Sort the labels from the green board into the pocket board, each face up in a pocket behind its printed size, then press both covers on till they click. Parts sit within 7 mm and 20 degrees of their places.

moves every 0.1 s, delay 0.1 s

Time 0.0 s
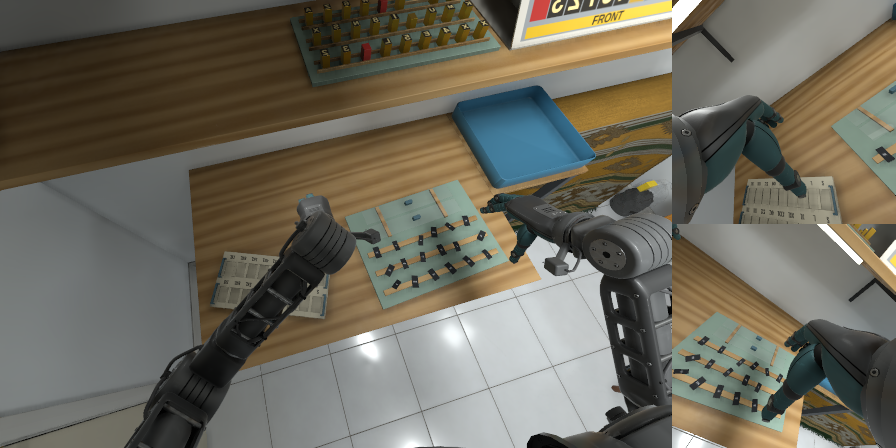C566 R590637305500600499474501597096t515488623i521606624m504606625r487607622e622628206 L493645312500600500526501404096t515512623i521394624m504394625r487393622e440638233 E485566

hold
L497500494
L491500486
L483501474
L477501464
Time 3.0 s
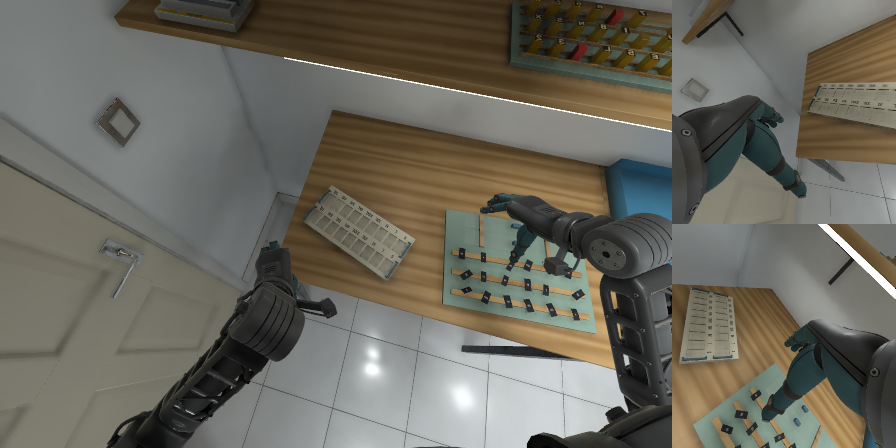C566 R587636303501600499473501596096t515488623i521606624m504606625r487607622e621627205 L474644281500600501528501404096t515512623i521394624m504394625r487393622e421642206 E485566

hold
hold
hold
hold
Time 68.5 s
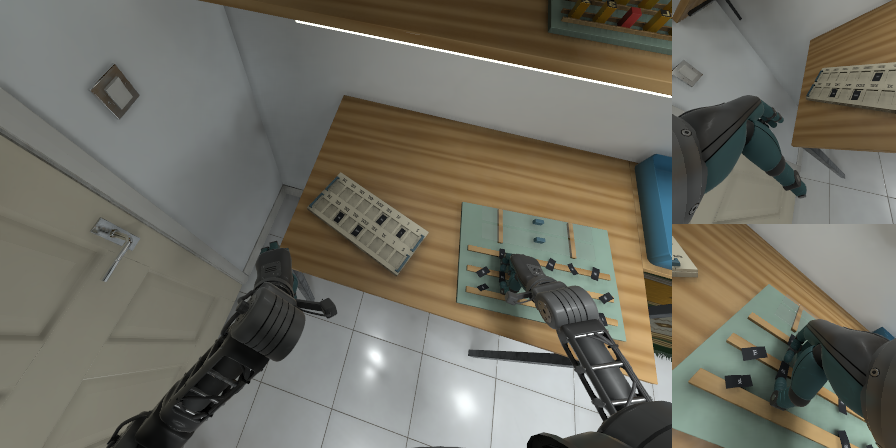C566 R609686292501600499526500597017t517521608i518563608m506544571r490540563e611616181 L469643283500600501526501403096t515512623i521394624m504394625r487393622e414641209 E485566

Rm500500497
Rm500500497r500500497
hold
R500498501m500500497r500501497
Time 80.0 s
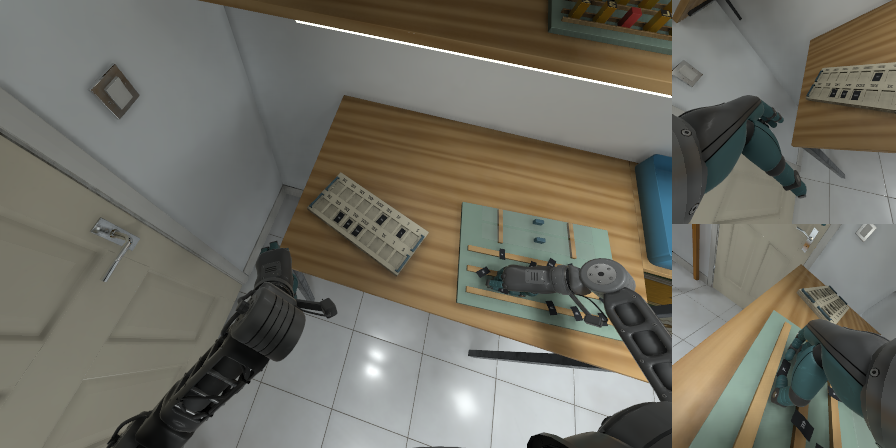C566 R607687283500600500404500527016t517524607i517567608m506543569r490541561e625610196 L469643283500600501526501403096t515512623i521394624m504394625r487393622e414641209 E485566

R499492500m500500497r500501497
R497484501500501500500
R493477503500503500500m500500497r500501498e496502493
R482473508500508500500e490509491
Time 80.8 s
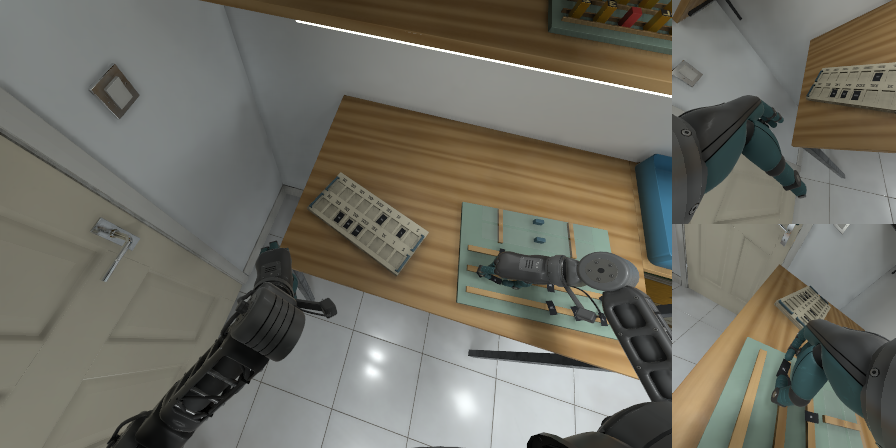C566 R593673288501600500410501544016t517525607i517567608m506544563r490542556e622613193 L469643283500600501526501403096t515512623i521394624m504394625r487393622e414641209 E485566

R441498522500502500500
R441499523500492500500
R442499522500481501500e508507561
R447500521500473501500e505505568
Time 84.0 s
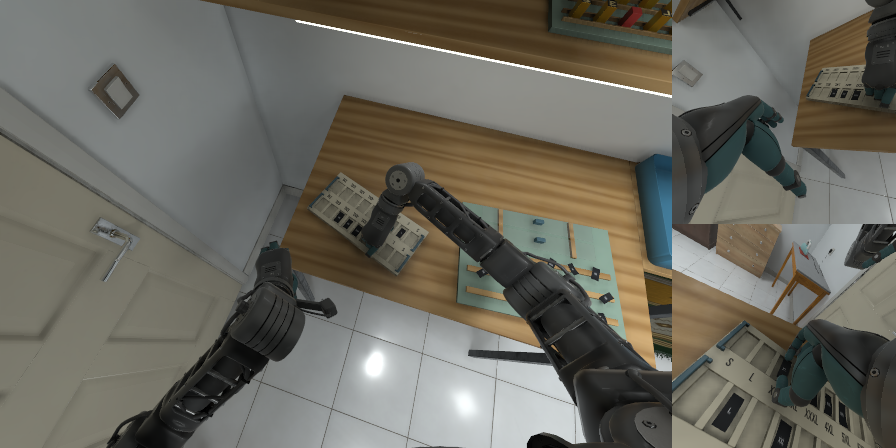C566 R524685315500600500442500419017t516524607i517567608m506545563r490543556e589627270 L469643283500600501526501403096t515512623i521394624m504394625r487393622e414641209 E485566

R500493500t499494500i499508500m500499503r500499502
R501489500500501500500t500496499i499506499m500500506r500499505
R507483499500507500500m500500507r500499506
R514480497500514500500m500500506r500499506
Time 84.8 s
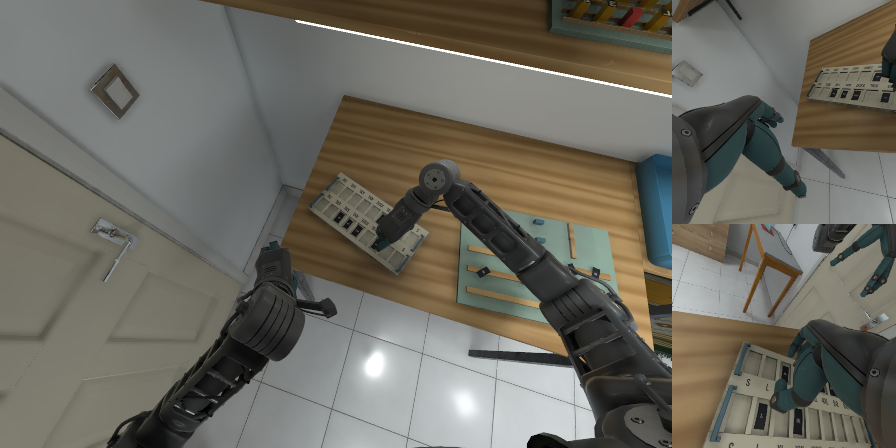C566 R535673314501600499416500446026t516518606i516575608m506544573r490540565e603625262 L469643284500600501526501403096t515512623i521394624m504394625r487393622e414641209 E485566

R538496494500536500500m500500501e539489454
R538498494500536500500
R539499495500537500500
R541501494500537500500e523486449
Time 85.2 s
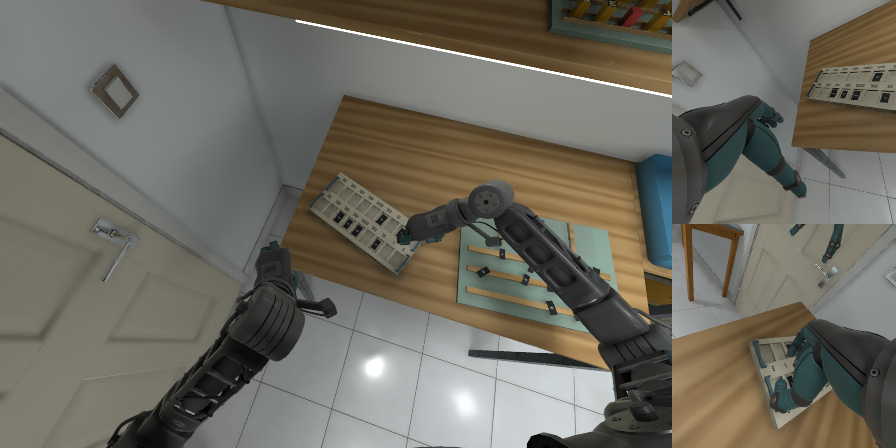C566 R551671311500600500400500498026t516518606i516575608m506544574r490540566e620621242 L469643284500600501526501403096t515512623i521394624m504394625r487393622e414641209 E485566

R543501493500536500500e514491446
R545501493500536500500
R549500493500537500500
R554500493500537500500
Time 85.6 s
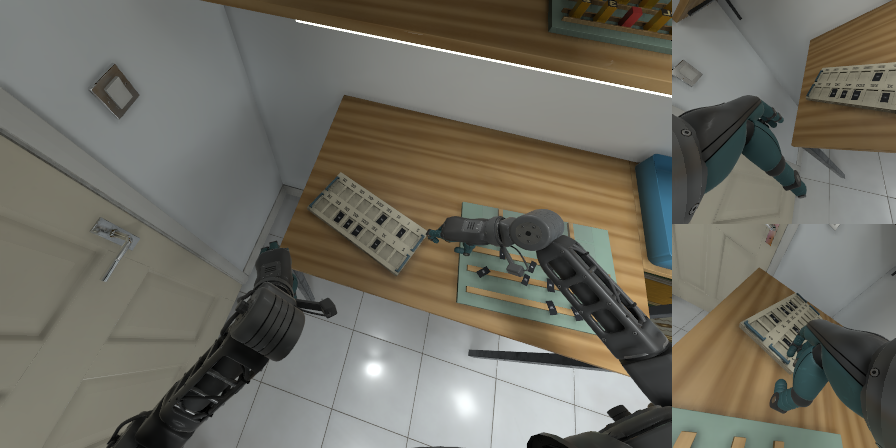C566 R573671308500600500417500556026t516518606i516575608m506544574r490540566e626616214 L469643284500600500526501403096t515512623i521394624m504394625r487393622e414641209 E485566

R559501492500535500500
R563501491500533500500
R565500491500529499500
R566501491500524499500
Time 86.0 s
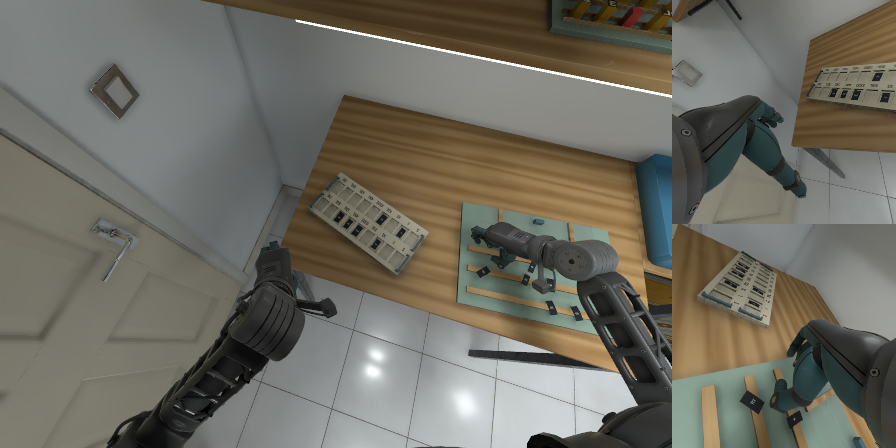C566 R596671305499600500449500586026t516518606i516575608m506544574r490540566e622616199 L469643283500600500526501403096t515512623i521394624m504394625r487393622e414641209 E485566

R566501492500519499500
R565501491500514500500
R565500491500509500500
R565501491499505499500
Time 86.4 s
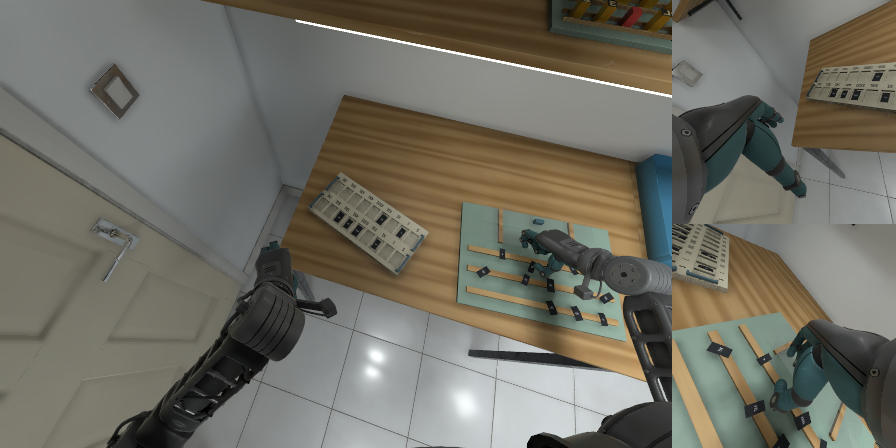C566 R628671300499600500474499597026t516518606i516575608m506544574r490540566e619614190 L469643283500600501526501403096t515512623i521394624m504394625r487393622e414641209 E485566

R562504492
R558508493
R547512494
R535515495500499499500
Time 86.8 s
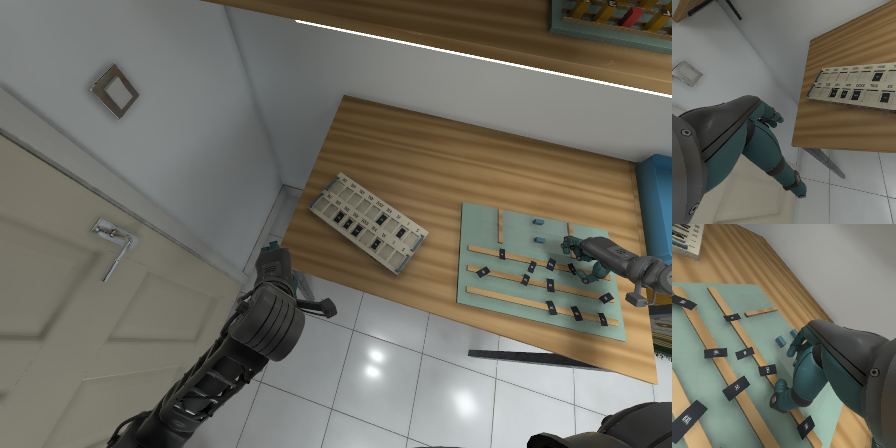C566 R652674296500600500476500597026t516518606i516575608m506544574r490540566e623613195 L469643283500600501526501403096t515512623i521394624m504394625r487393622e414641209 E485566

R520515498
R509513499
R503507500
hold
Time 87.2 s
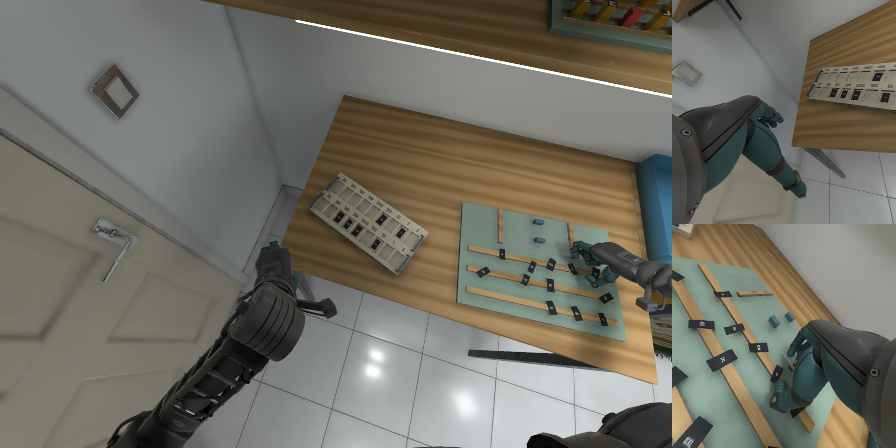C566 R658679296500600500475500597026t516518606i516575608m506544574r490540566e623614197 L469643284500600501526501403096t515512623i521394624m504394625r487393622e414641209 E485566

R500500500500500500500
hold
R500502500
R500508500
R500514500
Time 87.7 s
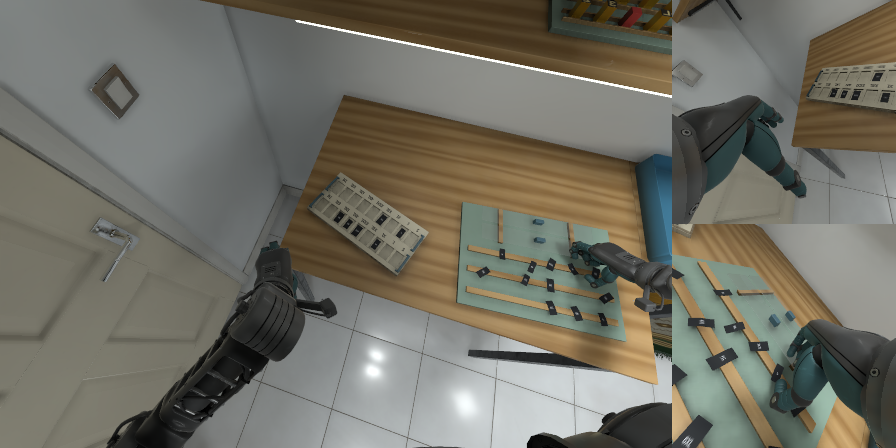C566 R658681296500600500475500597026t516518606i516575608m506544574r490540566e623615198 L469643284500600501526501403096t515512623i521394624m504394625r487393622e414641209 E485566

R500514500500501500500
R500511500
R500506500
R500502500
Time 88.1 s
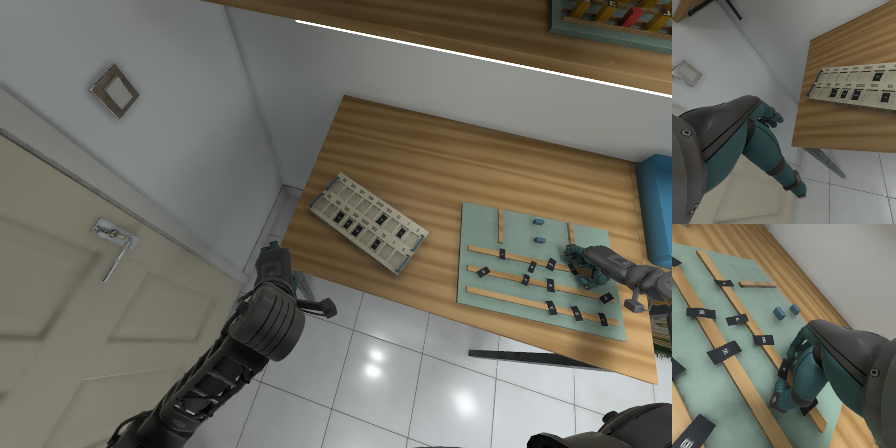C566 R658686296500600500476500597026t516518606i516575608m506544574r490540566e622616199 L469643283500600501526501403096t515512623i521394624m504394625r487393622e414641209 E485566

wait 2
Rt500504500i500495500
hold
Ri501495500
Rt501502500i501495500
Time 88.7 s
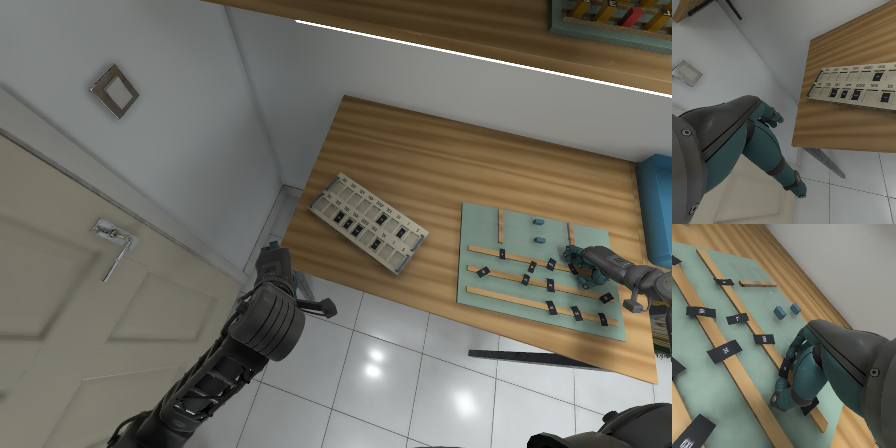C566 R658686296500600500476500597021t516521606i517571608m506544574r490540566e622617199 L469643284500600501526501403096t515512623i521394624m504394625r487393622e414641209 E485566

Ri501495500
Rt500503500i500495500
Rt500504500i500495500
Rt500501500i500499500
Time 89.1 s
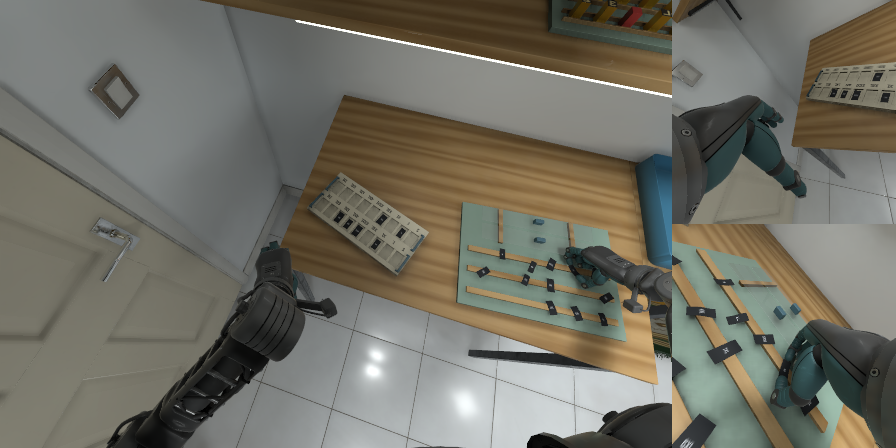C566 R658686296500600500476500597017t517523606i517566608m506544574r490540566e622616199 L469643284500600501526501403096t515512623i521394624m504394625r487393622e414641209 E485566

Rt500503499i501496498m500500498r500500498
Rt500504498i501495497m500500497r500500497
Rm500500497
Rm500500497r500500497
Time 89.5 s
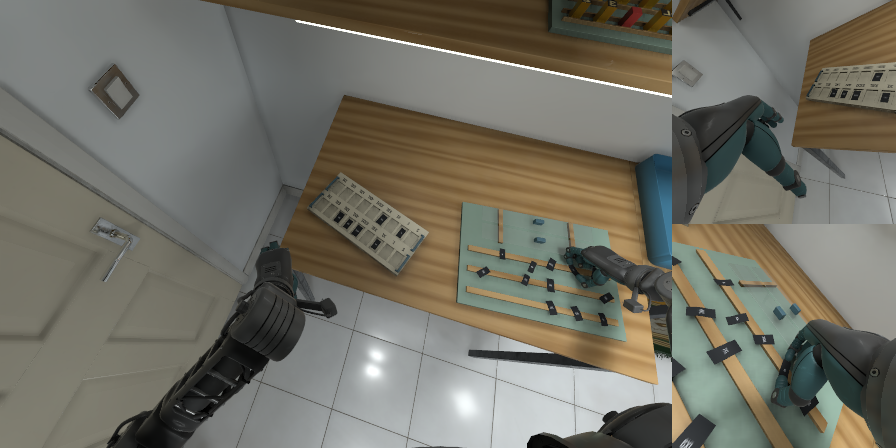C566 R658686296500600500476500597016t517524607i517567608m506544572r490540564e622616199 L469643284500600501526501403096t515512623i521394624m504394625r487393622e414641209 E485566

Rm500500497r500500497
hold
Rm500500497r500500497
R500498500
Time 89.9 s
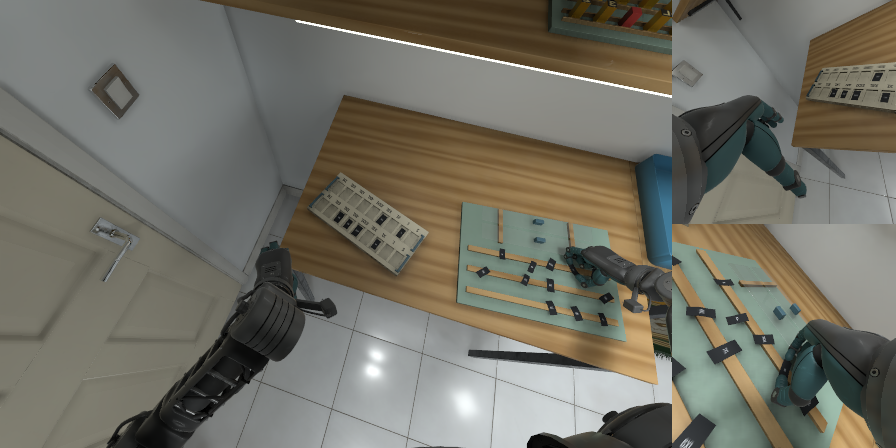C566 R658686296500600500476500597016t517525607i517567608m506544569r490540561e622616199 L469643283500600501526501403096t515512623i521394624m504394625r487393622e414641209 E485566

R500492500m500500497r500501497
R497484501500498500500
R490476504500494500500m500500497r500501498
R477474508500487500500
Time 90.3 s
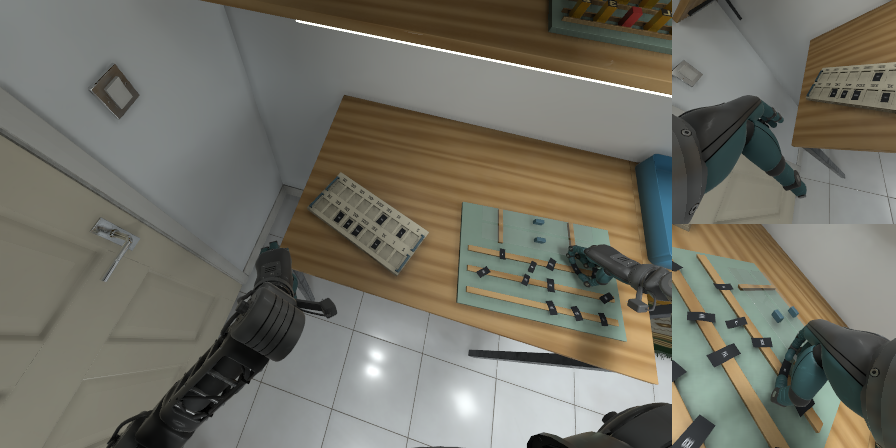C566 R657681296500600500474500596016t517525607i517567608m506544565r490541557e623614198 L469643283500600501526501403096t515512623i521394624m504394625r487393622e414641209 E485566

R461476513500479500500
R447483516500473500500m500501499r500502499
R439490518500468500500
R436496517500466500500
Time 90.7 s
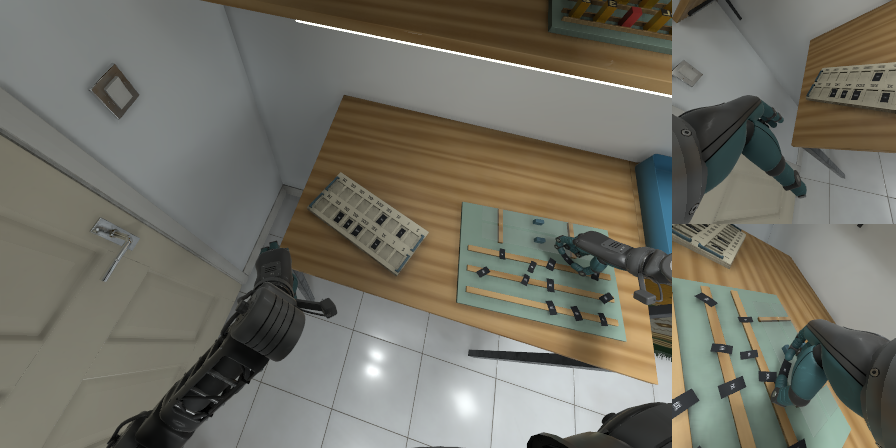C566 R642672301501600500449500586016t517525607i517567608m507544563r490542556e625613200 L469643283500600501526501403096t515512623i521394624m504394625r487393622e414641209 E485566

R435499516500465500500e511495530
R434500513499465501500e511494534
R434500511499465501500e509495537
R433500508500465501500e507496540
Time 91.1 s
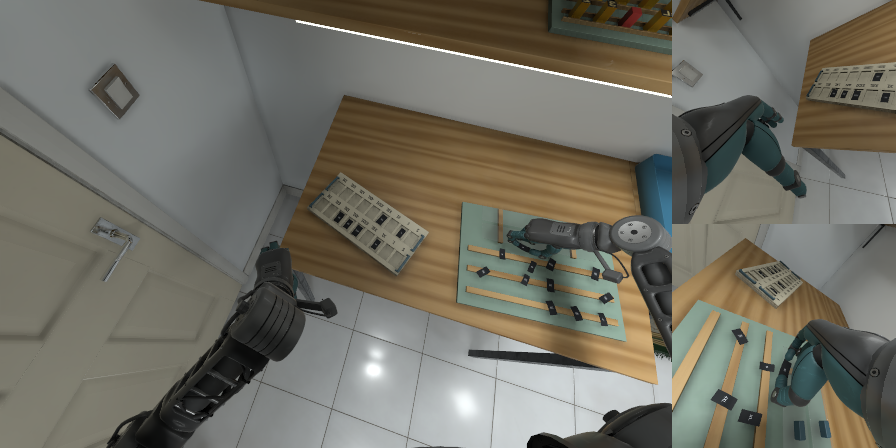C566 R611672308501600500410501543016t517525607i517567608m506545563r490543556e630610216 L469643284500600501526501403096t515512623i521394624m504394625r487393622e414641209 E485566

R433500505500465500500
R434500501500465500500
R434500498500465501500
R433500495500466501500
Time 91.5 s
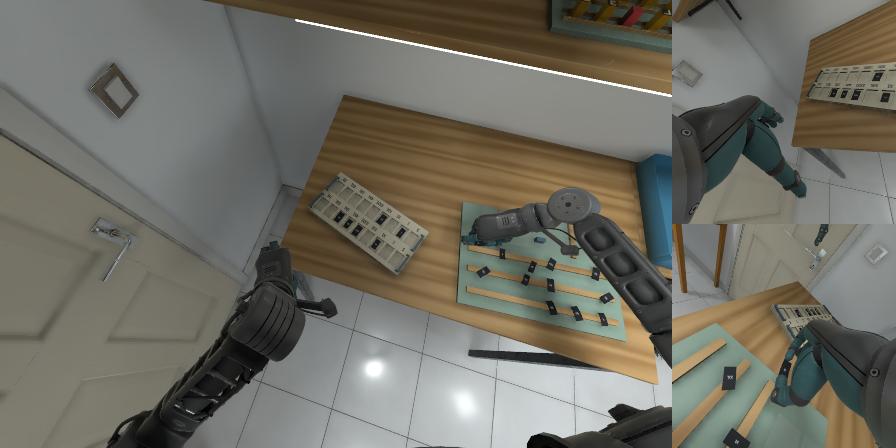C566 R586671310501600500400501499016t517525607i517567608m506545563r490543556e631609230 L469643284500600501526501403096t515512623i521394624m504394625r487393622e414641209 E485566

R433500494500466501500
R435503492499467500500
R438507491500468500500
R447511491500473501500
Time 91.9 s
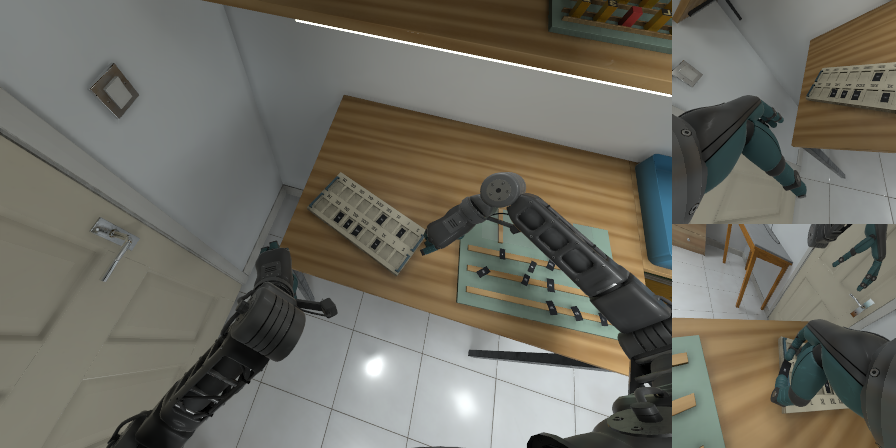C566 R554672308501600500417501445016t517525607i517567608m506545563r490543556e617619252 L469643284499600501526501403096t515512623i521394624m504394625r487393622e414641209 E485566

R459515492500479501500
R473517495500486500500
R486515497500492500500
R495510499
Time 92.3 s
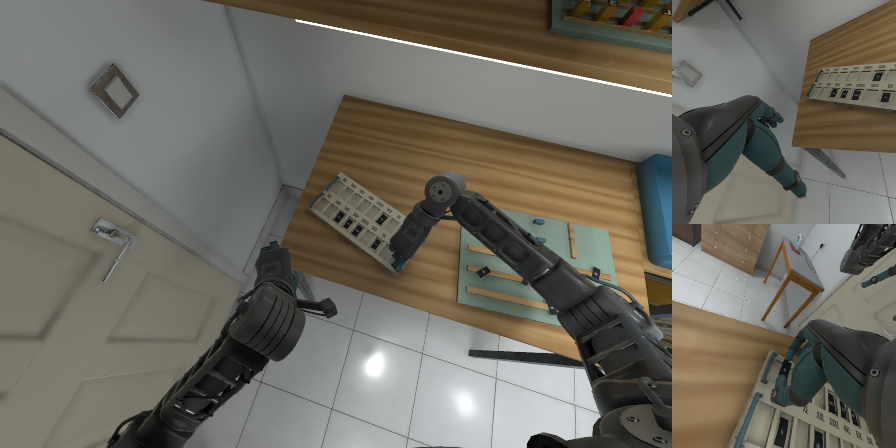C566 R538679305500600500435500424016t517525607i517567608m506545563r490543556e607625259 L469643284499600501526501403096t515512623i521394624m504394625r487393622e414641209 E485566

hold
R500501500500500500500
hold
hold
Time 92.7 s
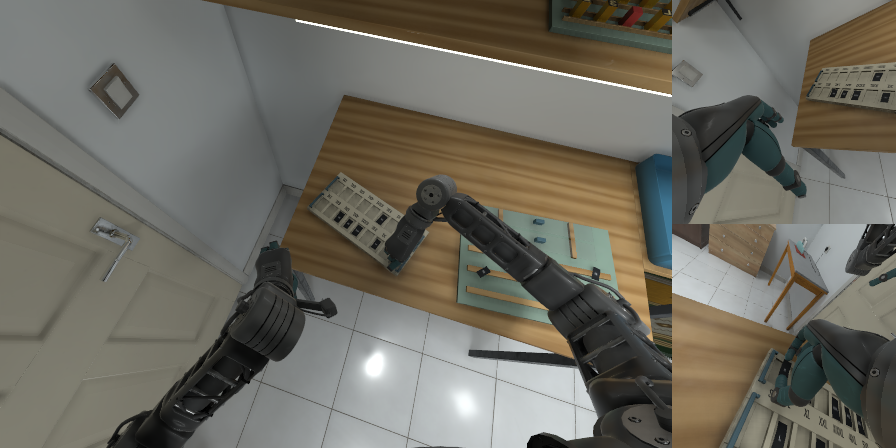C566 R538681305500600500437500423016t517525607i517567608m506545563r490543556e606625259 L469643284500600501526501403096t515512623i521394624m504394625r487393622e414641209 E485566

R499505499
R499510498500499500500
R499510498
R500508500
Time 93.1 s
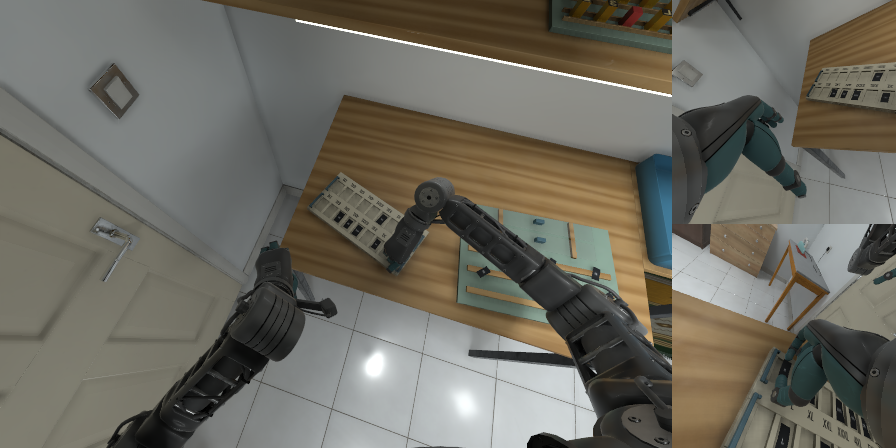C566 R537684304500600500437500422016t517525607i517567608m506545563r490543556e605626259 L469643283500600501526501403096t515512623i521394624m504394625r487393622e414641209 E485566

hold
hold
hold
Rt499501499i500497499
R500499500t500499500i500499500
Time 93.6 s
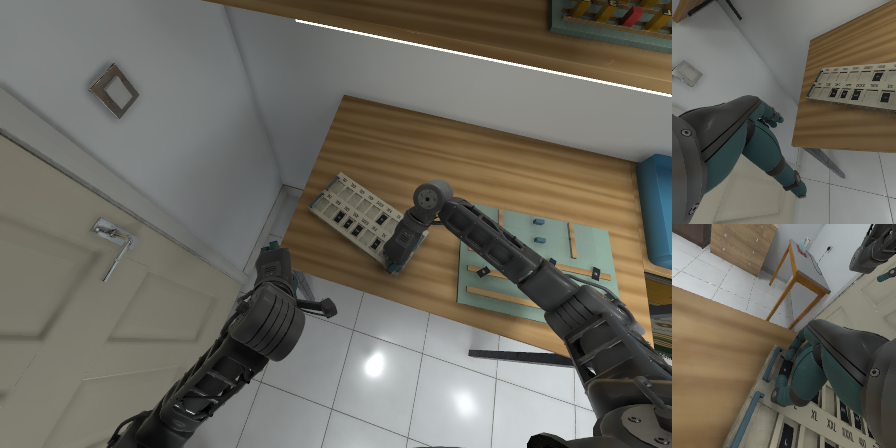C566 R537685304500600500437500422016t517525607i517567608m506545563r490543556e605626259 L469643284500600501526501403096t515512623i521394624m504394625r487393622e414641209 E485566

R500498500t500498500i500502500
R500496500t500495501i500505500
R500493500t499492500i499510500m500499503r500499502
R501489500t499494500m500499506r500499505
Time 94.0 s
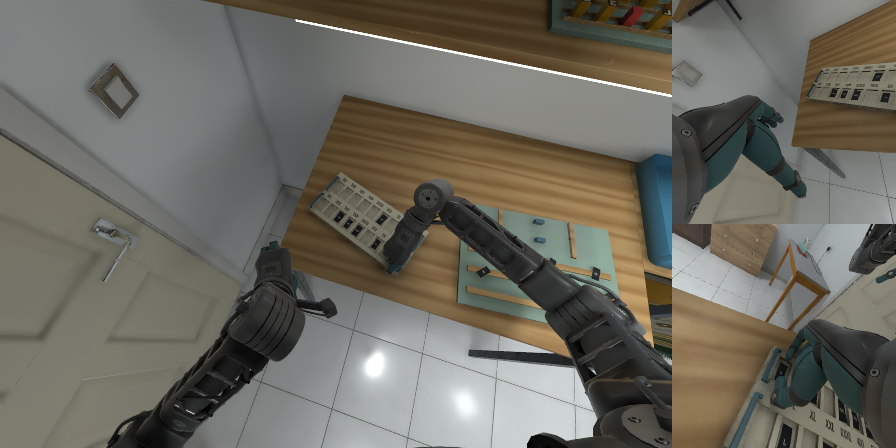C566 R537684304500600500437500422021t517521607i517570608m506545563r490543556e605626259 L469643283500600501526501403096t515512623i521394624m504394625r487393622e414641209 E485566

R507483499500502500500t499497499m500500506r500499505
R516478498500504500500m500500506r500499505
R532479495499506500500m500500505r500499505
R545483493499509500500m500499504r500499504
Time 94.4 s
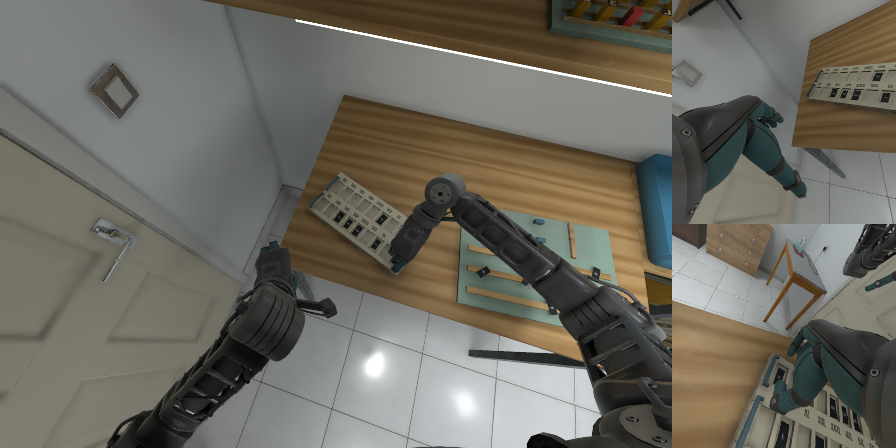C566 R542676304500600500434500425029t516517607i516577608m506544571r490542562e610623258 L469643284500600501526501403096t515512623i521394624m504394625r487393622e414641209 E485566

R555489491500511500500r500499503e540472471
R559494491500512500500e539468468
R560499491500512500500m500500501e536464469
R559501491500512500500e530464471
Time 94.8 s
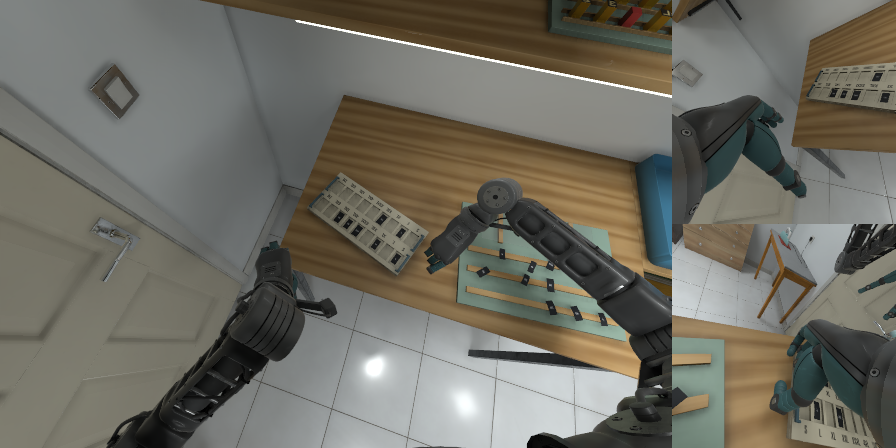C566 R569672299500600500421500438028t516517607i516577608m506543574r490541566e630607243 L469643283500600501526501403096t515512623i521394624m504394625r487393622e414641209 E485566

R557504492500512500500e522471472
R553509492499511500500
R543513493499509500500
R531515495500506499500
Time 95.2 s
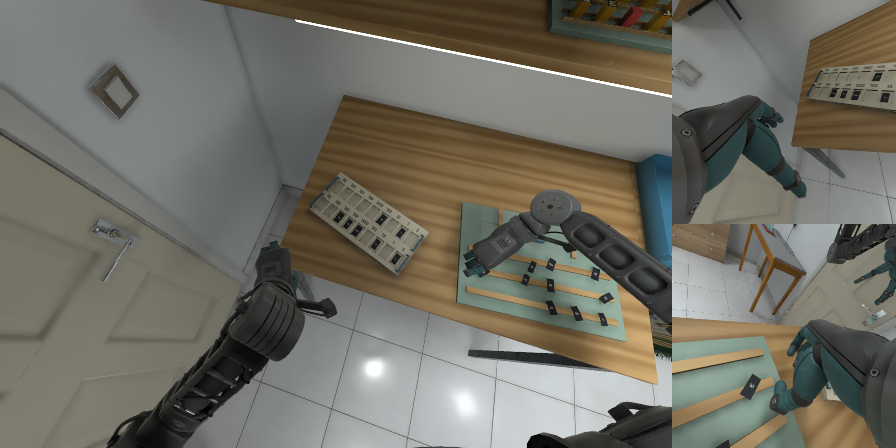C566 R589674296500600500413499450028t516517607i516577608m506543574r490541566e636599234 L469643283500600500526501403096t515512623i521394624m504394625r487393622e414641209 E485566

R518515497500504499500
R509512499
R503507500
hold
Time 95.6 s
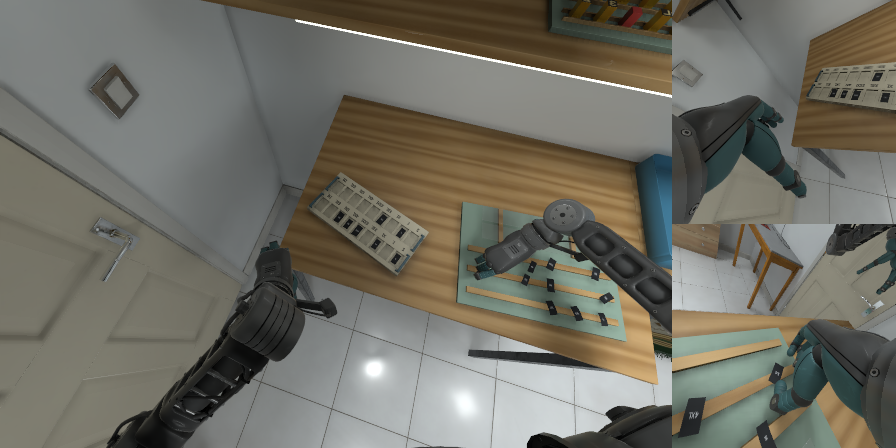C566 R596680295500600500411500455028t516517607i516577608m506543574r490541566e636600230 L469643284500600501526501403096t515512623i521394624m504394625r487393622e414641209 E485566

hold
hold
R501507500
R501514500
R500514500
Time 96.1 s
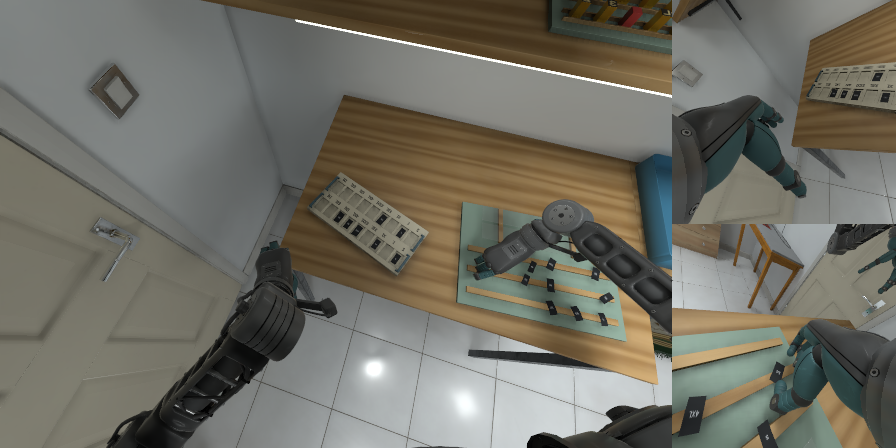C566 R596681295500600500411500455028t516517607i516577608m506543574r490541566e635601230 L469643284500600501526501403096t515512623i521394624m504394625r487393622e414641209 E485566

R500510500
R501506500
hold
hold
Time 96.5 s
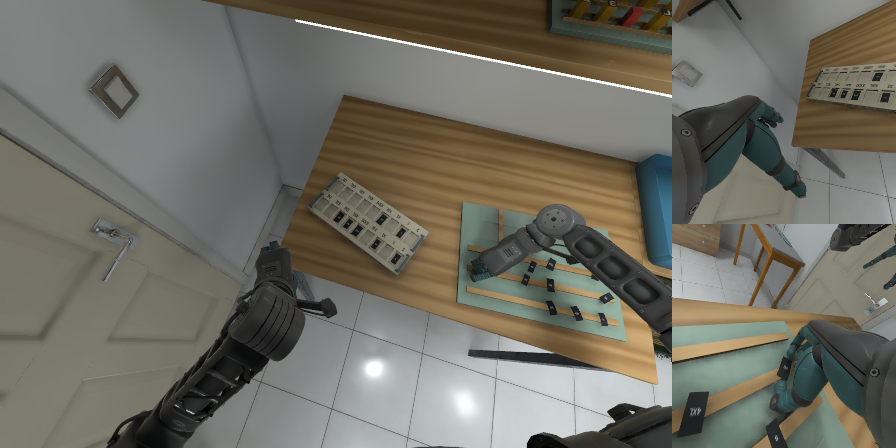C566 R597685295500600500411500455028t516517607i516577608m506543574r490541566e634603231 L469643283500600501526501403096t515512623i521394624m504394625r487393622e414641209 E485566

hold
Rt501505500i501495500
hold
Ri500495500
Rt500503500i500495500
Ri500495500
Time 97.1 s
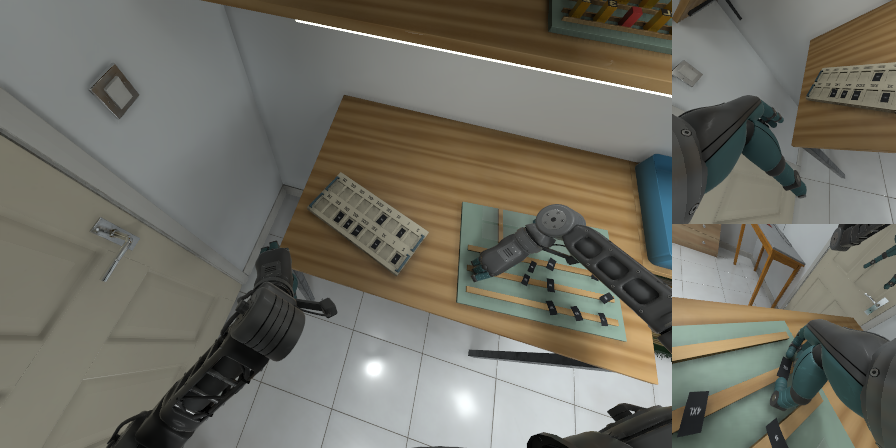C566 R597685295500600500411500455021t517521607i517571608m506543574r490541566e634603231 L469643283500600501526501403096t515512623i521394624m504394625r487393622e414641209 E485566

Ri501495500
Rt501503500i501495500
Rt501503500i501495500
Rt500504500i500495500
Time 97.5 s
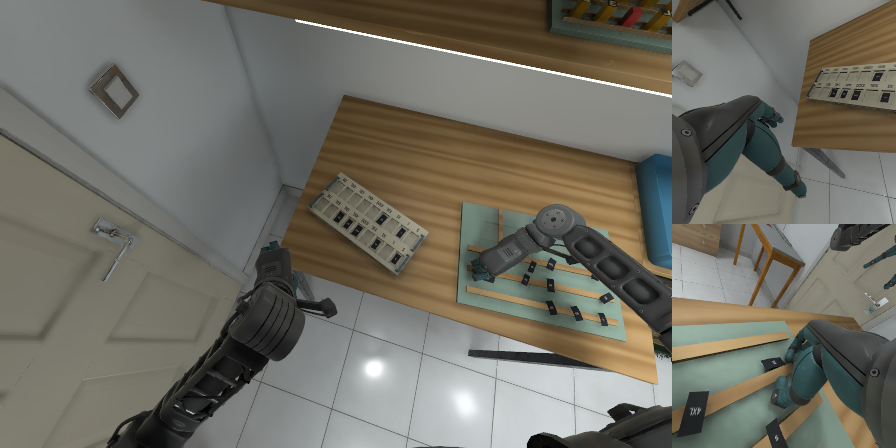C566 R597685295500600500411500455016t517524607i518566608m506543574r490541566e634603231 L469643283500600501526501403096t515512623i521394624m504394625r487393622e414641209 E485566

Rt500504500i500495500
Rt500504500i500495500
Rt501504500i501494500
Rt500504500i501494500
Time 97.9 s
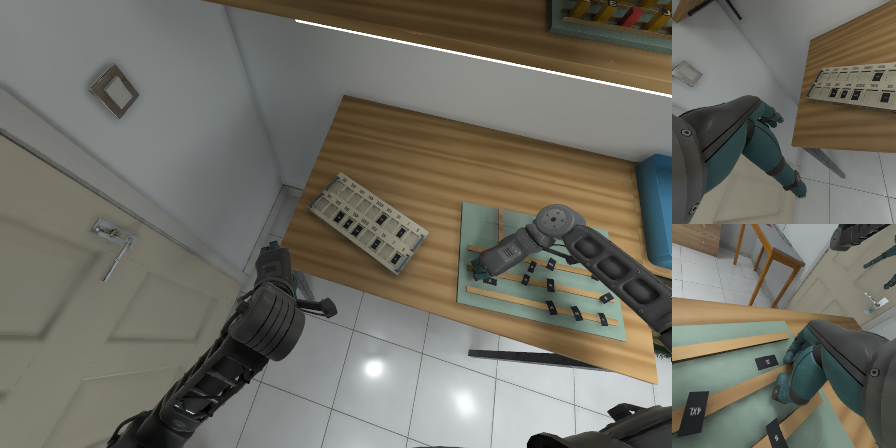C566 R597685295500600500411500455007t517529607i518559608m507543574r490541566e634603231 L469643283500600501526501403096t515512623i521394624m504394625r487393622e414641209 E485566

Rt500504500i501494500
Rt500504499i501495499
Rt500504499
Rt500504500
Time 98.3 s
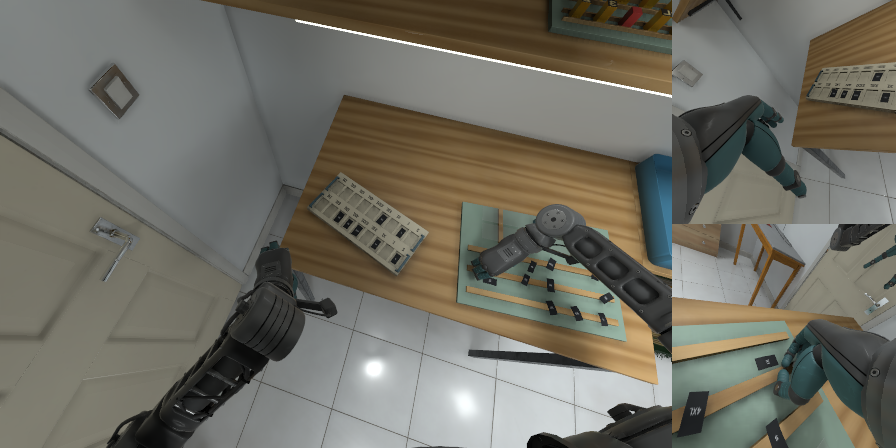C566 R597685295500600500411500455000t518534607i519553608m507543574r490541566e634603231 L469643283500600501526501403096t515512623i521394624m504394625r487393622e414641209 E485566

Rt500504500
Rt500504500
Rt500505500
Rt500505500
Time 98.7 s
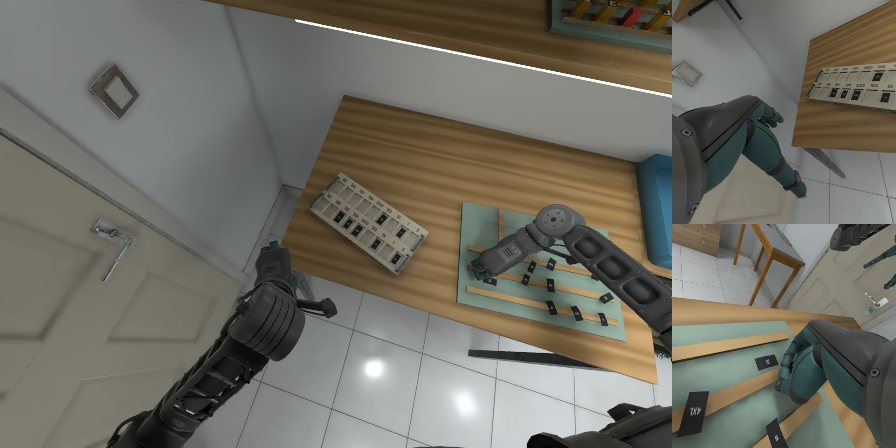C566 R597685295500600500411500455000t518538607i520551608m507543574r490541566e634603231 L469643283500600501526501403096t515512623i521394624m504394625r487393622e414641209 E485566

Rt500501499i500499499
Rt500502498i500496498m500500498r500500498
Rt500499499i500499499r500500499
R500499500t499491501i498510501m500500499
